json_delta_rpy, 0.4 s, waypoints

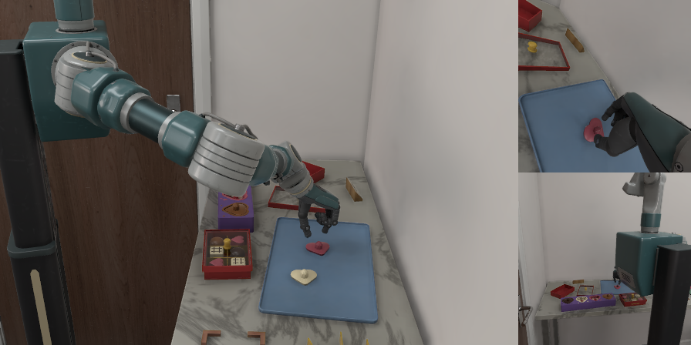R 539 -169 54, 0 -2 -100, 99 16 0, 17, tips 15 24 124, 15 69 126, 6 43 74, -10 40 66, -22 39 60. Base. Camera 97 -1210 716, 25 87 -42, 96 -27 1

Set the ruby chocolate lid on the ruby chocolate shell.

{"arm": {"position": {"x": 4.3, "y": -8.4, "z": -18.3}, "rotation": {"roll": 0.1, "pitch": 0.1, "yaw": 0.7}, "thumb": {"thumb_x": 0.1, "thumb_y": 0.5, "thumb_z": 0.0}, "index": {"index_x": -0.4, "index_y": 0.7, "index_z": 0.0}, "middle": {"middle_x": -0.9, "middle_y": 0.0, "middle_z": -0.1}, "ring": {"ring_x": 0.0, "ring_y": 0.0, "ring_z": 0.1}, "little": {"little_x": 0.2, "little_y": 0.0, "little_z": 0.1}}, "base": {"forward": 0.0, "left": -0.1, "turn_left": 0.0}}
